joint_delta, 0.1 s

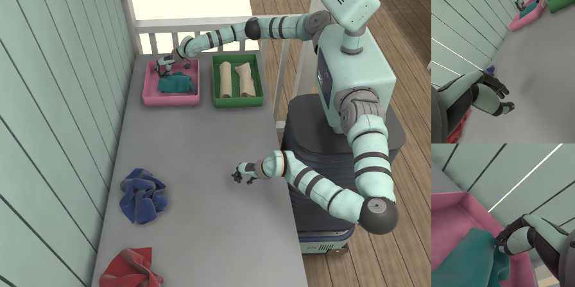R joints 60 50 -50 57 58 -36 38, 724 -347 71, 29 1 -96, 96 1 29, 0, tips 12 32 105, 17 44 105, 3 43 105. L joints 15 90 -26 138 59 -50 58, 389 271 103, 8 -4 -100, -90 42 -9, 18, tips 13 -24 104, 18 -54 105, 4 -55 105. Torso joints 237. Base. Camera 483 920 1067, 0 -65 -76, -100 2 -2

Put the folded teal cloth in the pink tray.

R506466496440481546477500t500501500i500499500m500500500 L500500500500500501500501t500500500i500500500m500500500 B500500500
